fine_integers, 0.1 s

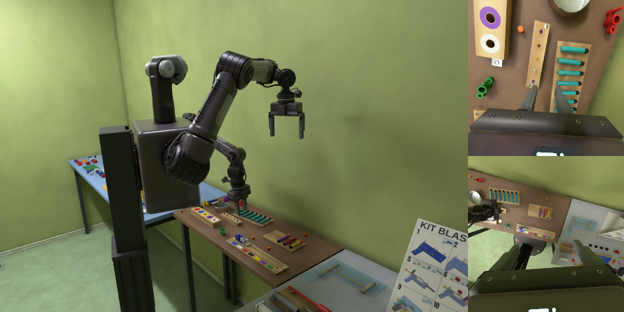R 503 1 487, 0 0 -100, 57 -82 0, 110. L 417 303 71, 11 9 -99, 92 38 14, 35. Base. Camera -94 -1100 741, 32 91 -26, 94 -34 -5
50318,56,48693,-29947,-9412,-13,11000,41668,30323,7121,17176,25692,2107,3493,0,0,0

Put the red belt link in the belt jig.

50329,60,48687,-29950,-9414,-9,11000,43588,36139,7106,16701,25525,2339,3493,1,-1,1
